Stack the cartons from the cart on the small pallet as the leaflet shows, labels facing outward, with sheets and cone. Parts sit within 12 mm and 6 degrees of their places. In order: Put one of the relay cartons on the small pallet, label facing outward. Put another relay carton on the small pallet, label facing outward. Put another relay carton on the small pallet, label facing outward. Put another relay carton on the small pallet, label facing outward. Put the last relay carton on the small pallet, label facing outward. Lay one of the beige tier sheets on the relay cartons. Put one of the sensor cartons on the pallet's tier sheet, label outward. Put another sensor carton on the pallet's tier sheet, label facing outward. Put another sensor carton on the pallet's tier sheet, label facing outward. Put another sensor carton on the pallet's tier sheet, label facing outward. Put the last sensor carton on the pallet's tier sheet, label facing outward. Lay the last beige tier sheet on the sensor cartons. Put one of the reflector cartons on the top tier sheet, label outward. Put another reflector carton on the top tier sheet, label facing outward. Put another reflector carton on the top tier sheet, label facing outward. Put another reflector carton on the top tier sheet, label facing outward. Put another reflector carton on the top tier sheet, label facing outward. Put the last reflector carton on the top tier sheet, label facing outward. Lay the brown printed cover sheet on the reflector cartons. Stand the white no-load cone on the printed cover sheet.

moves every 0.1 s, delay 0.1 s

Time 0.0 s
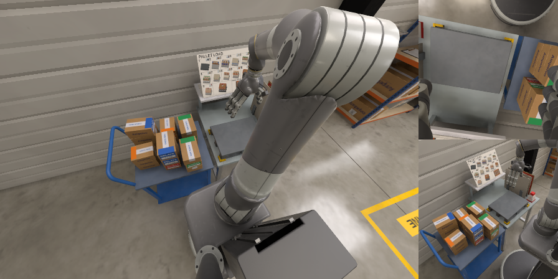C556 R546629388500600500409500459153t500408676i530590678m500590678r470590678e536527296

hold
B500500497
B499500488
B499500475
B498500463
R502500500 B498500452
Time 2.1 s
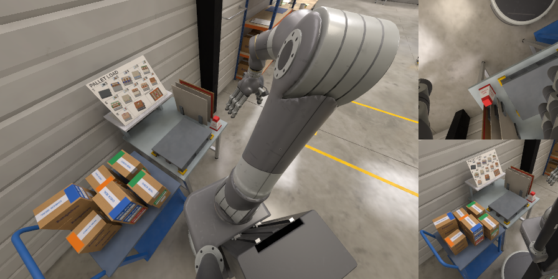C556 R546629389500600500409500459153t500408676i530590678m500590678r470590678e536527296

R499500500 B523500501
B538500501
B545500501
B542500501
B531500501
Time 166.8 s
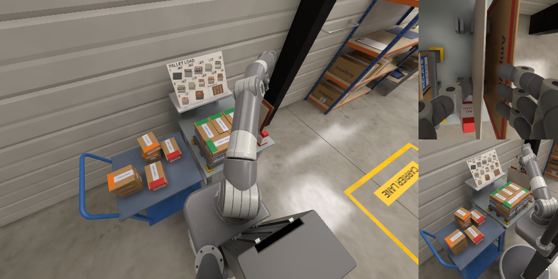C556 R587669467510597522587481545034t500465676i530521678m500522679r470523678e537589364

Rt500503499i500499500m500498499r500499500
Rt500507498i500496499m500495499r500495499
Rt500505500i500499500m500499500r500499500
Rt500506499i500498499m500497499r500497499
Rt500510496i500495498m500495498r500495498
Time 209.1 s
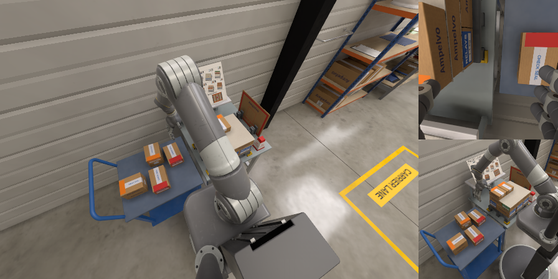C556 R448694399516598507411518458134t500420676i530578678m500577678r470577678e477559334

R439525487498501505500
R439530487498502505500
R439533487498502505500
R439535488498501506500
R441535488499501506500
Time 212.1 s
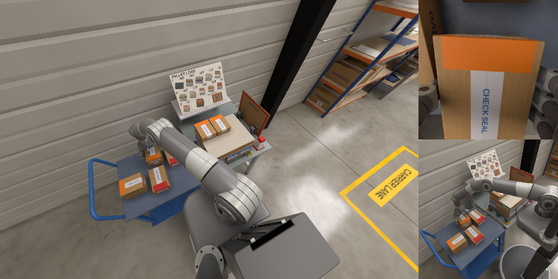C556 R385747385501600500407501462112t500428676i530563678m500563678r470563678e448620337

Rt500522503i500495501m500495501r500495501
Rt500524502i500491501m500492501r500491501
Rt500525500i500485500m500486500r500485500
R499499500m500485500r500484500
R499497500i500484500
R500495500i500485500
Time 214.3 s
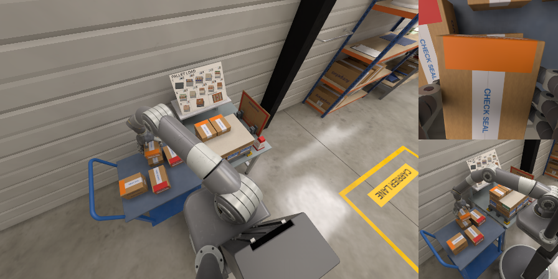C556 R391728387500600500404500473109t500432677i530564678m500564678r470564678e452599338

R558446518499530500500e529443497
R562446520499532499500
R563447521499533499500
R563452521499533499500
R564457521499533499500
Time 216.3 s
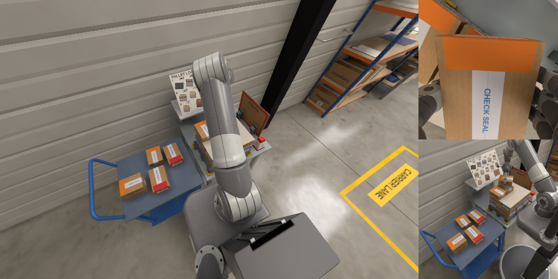C556 R524684431500600499556501583109t500432677i530564678m500564678r470564678e501564350

R553501517501527500500
R541507513501522499500
R530516510501515499500
R516526505501508500500
R507531502501503500500
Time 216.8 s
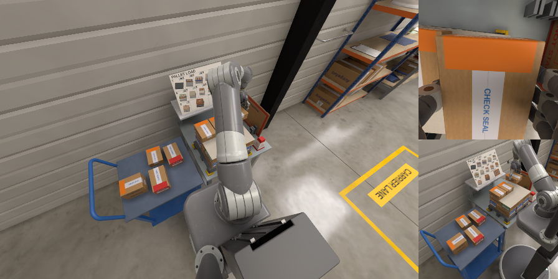C556 R550688439500600500587500549109t500432677i530564678m500564678r470564678e512576359

R501530500
R499525500
R499517500
R499510499
hold
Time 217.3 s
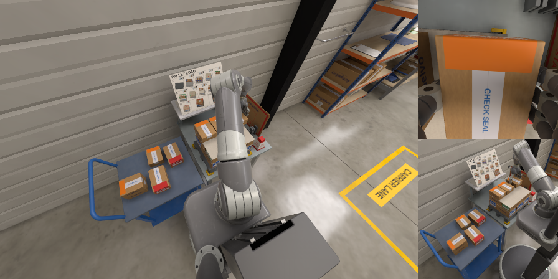C556 R552703440500600500589500546109t500432677i530564678m500564678r470564678e514584363

hold
hold
R500499500500501500500
hold
hold
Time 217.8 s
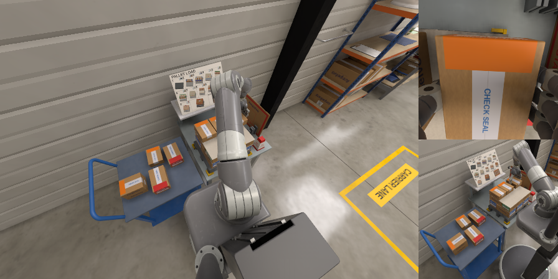C556 R552704440500600500589500546109t500432677i530564678m500564678r470564678e514584363

R500500500t500516500i500489500m500489500r500489500
Rt500506500i500496500m500496500r500496500
Rt500499500i500501500m500501500r500501500
Rt500499500i500502500m500503500r500503500
Rt500498500i500503500m500503500r500503500
Rt500497500i500504500m500504500r500504500
Rt500494500i500507500m500506500r500506500
Rt500495500
Rt500498500i500503500
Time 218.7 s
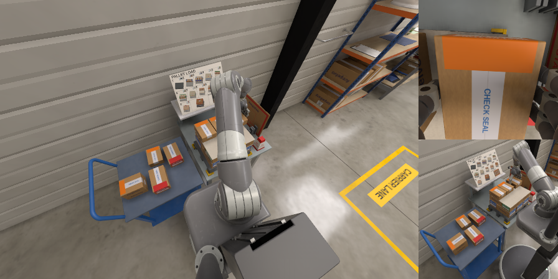C556 R552704440500600500589500546120t500426676i530569678m500569678r470569678e514585363

Rt500501500
hold
R500499500499500502500
R500497500498500504500
R501495500496500507500
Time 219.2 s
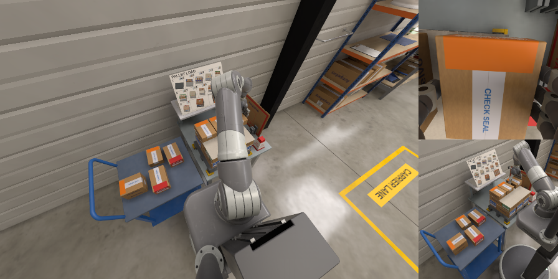C556 R552703440498600499589502546124t500425676i530572678m500572678r470572678e515585363

R501494500494500510500
R502493500494500512500
R501492500494500513500
R500494499495500510500
R497496498497500507500
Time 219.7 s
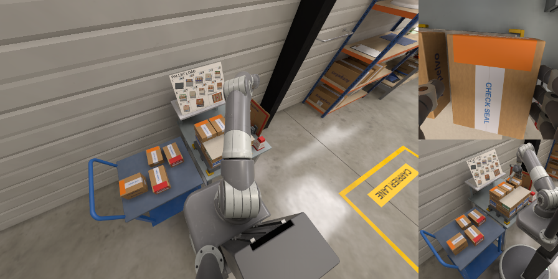C556 R552699440479597489586524545124t500425676i530572678m500572678r470572678e527590365

R492498496498500504500
R489499494
R487500494
R488500494
R490500495
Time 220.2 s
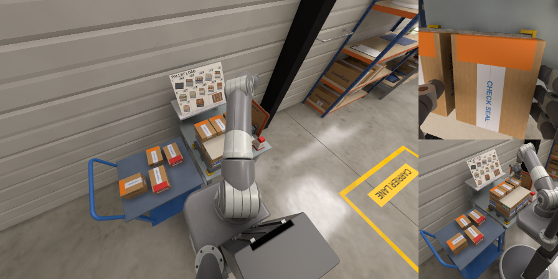C556 R547699437475596487585529544125t500425676i530573678m500573678r470573678e528590365

R493500496m500499500
R496500498
hold
R501500500
R502500501r500499501
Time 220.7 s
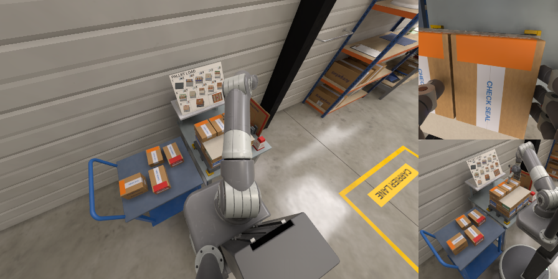C556 R545699436474596487585529544125t500425676i530573678m500573678r470573678e525588365

hold
R501500500
hold
Rr500500499
R500499500t500495500i500504500m500505500r500505499
R500495500i500505500
R500488500
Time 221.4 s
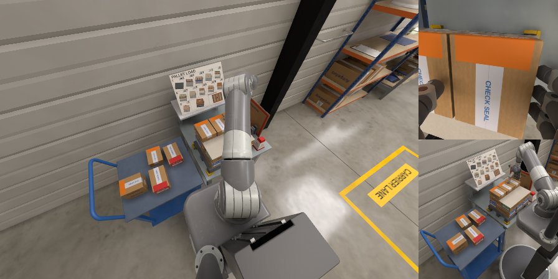C556 R545699436474596487585529544126t500424676i530574678m500573678r470573678e526588365

R499478499r500502500
R496471497500499500500
R488473492500497499500e485478491
R477479486500495499500
R463488479501492499500
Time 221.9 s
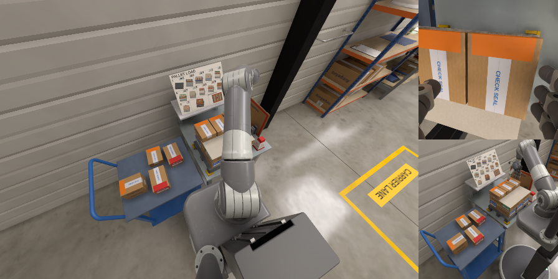C556 R543688434475596487584528546134t500420676i530577678m500577678r470578678e523580362

R454496472501489499500
R447499466501487498500
R444499465502486498500
R442499464502486498500
R442500463501486498500
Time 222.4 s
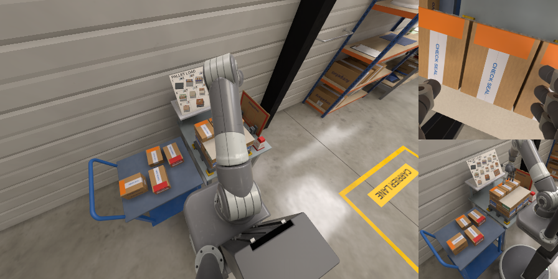C556 R521685421480597486575525561134t500420676i530577678m500577678r470578678e506563350

R442500464501487499500
R443500464502487499500
R443499464502486499500
R442500464502486499500
R442503464502486499500e475491474
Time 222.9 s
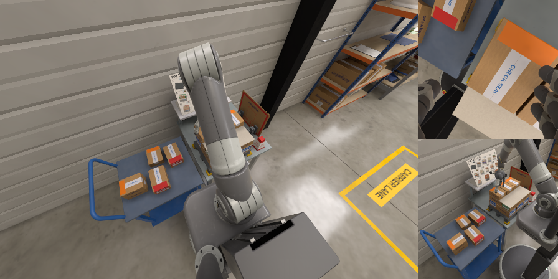C556 R486684399487598486555519581134t500420676i530577678m500577678r470578678e491551335

R443507464502486500500e475495476
R443511464502487500500
R443516464502487500500
R443520464502486500500
R443522463502486500500
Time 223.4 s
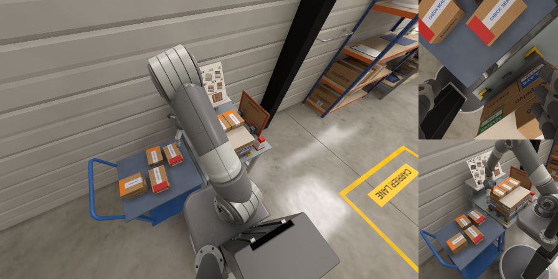C556 R454689380491599488533514593134t500420676i530577678m500577678r470578678e478549323

R443523463503486501500
R443523464503487501500
R443523464503487501500
R443523464503486501500
R443523464503486502500
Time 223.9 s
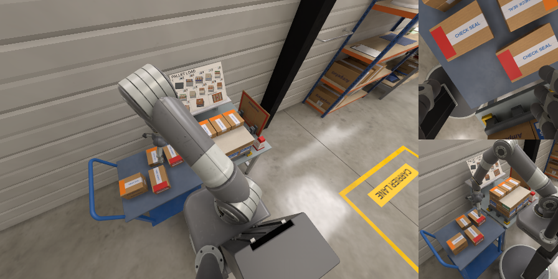C556 R423702360494599491507510599134t500420676i530577678m500577678r470578678e462556315

R443523464503487502500
R444523464503487502500
R443523463502486502500
R443523464502486502500
R445523465503487502500
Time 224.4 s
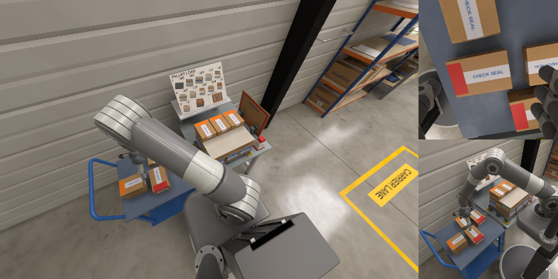C556 R391715340494600493480505598134t500420676i530578678m500577678r470578678e445570306

R449523468503488503500
R456522471502489503500
R467519480501492502500
R478516488501495502500
R489511494
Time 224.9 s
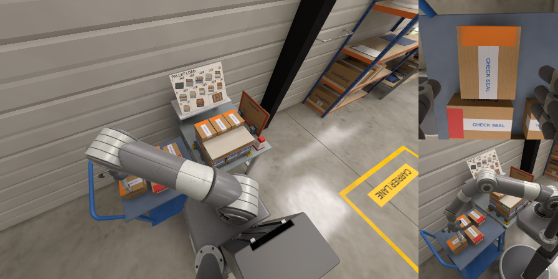C556 R366727323493600496460501592134t500420676i530577678m500577678r470578678e433588296

R497506499500499501500
R500502501
hold
hold
hold
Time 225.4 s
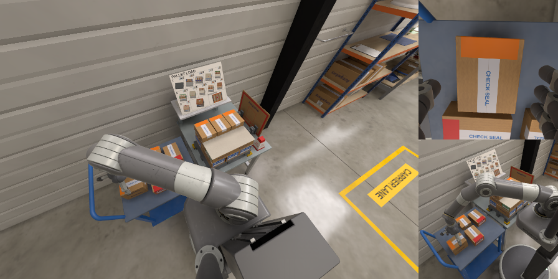C556 R363731322492600496457500591134t500420676i530577678m500577678r470578678e431591296

hold
hold
R500499501
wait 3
R500505500
R500511500
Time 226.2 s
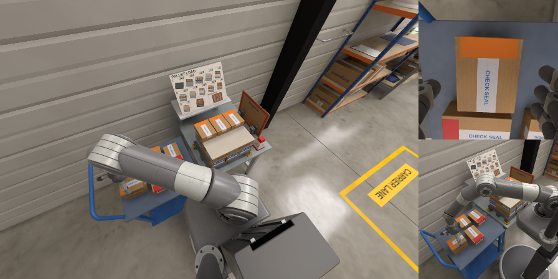C556 R362731322492600496458500591134t500420676i530577678m500577678r470578678e431591296

R500521500500499500500
R500529500
R501532500
R501530500
R500521500
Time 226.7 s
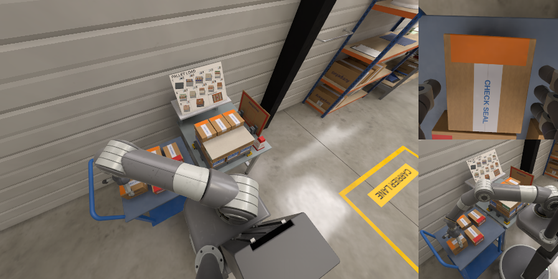C556 R363744322493600496457501590134t500420676i530577678m500577678r470578678e429601297

R500512500t500505500i500496500m500496500r500495500
R500505500t500513500i500488500m500488500r500487500
Ri500488500m500488500
Ri500488500m500488500r500487500
Rt500496500i500488500m500488500r500487500
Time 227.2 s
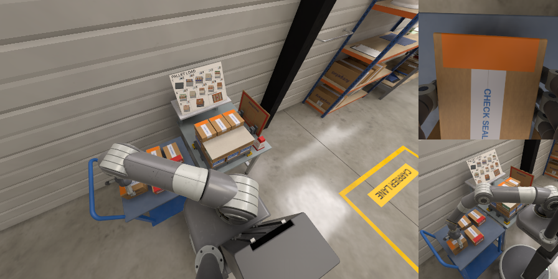C556 R362749322492600496457501590114t500430676i530567678m500567678r470566678e428607298

Rt500498501i500498501m500498501r500498501
Rt500510502i500497501m500497501r500497501
Rt500524503i500495501m500495501r500495501
Rt500526501i500492500m500492500r500492500
Rt500525500i500486500m500486500r500486500
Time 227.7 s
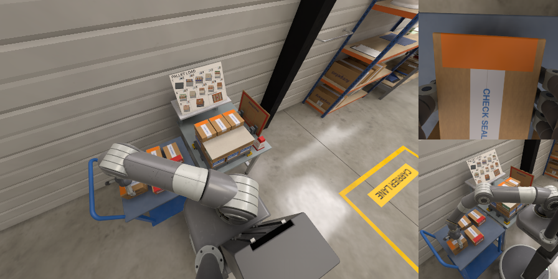C556 R362749322492600496457500590112t500429677i530564679m500564679r470564678e428607298

Ri500485500m500484500r500484500
R500497500i500484500
R500495500
R500492500
R501490500
R500489500
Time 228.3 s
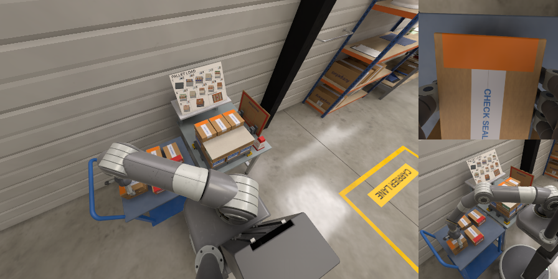C556 R363748322492600496457500590109t500432676i530564678m500564678r470563678e429605298

R500488500
R500490500
R500494500
R501498500
hold
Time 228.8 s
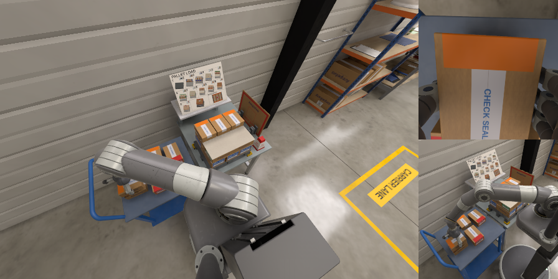C556 R362743322492600496457500590109t500432676i530564678m500564678r470563678e429601297

hold
R506495502500499500500
R513492505500497500500e503487502
R525485510500494500500
R537479514500490500500
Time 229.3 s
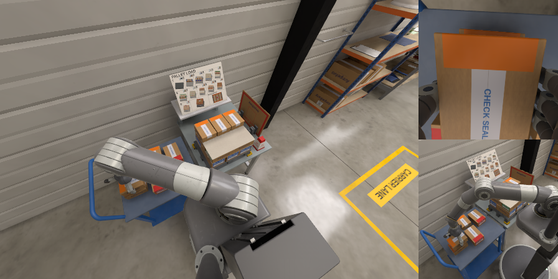C556 R367741323492600496454500589109t500432676i530564678m500564678r470563678e430599298

R549473519500487500500
R557469522500485500500
R561467523499484499500
R562467523499484499500
R562467524499484499500
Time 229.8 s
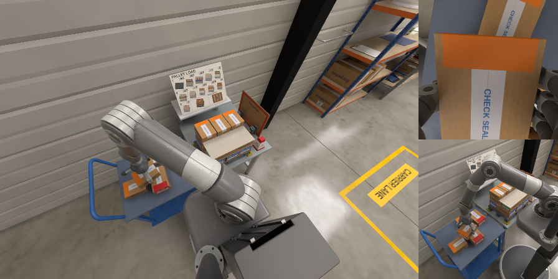C556 R395726334493600494432499573109t500432676i530564678m500563678r470563678e444576311

R562467524499484499500
R562467524499484499500
R562467523500484498500
R561467523500484498500
R561467524499484499500
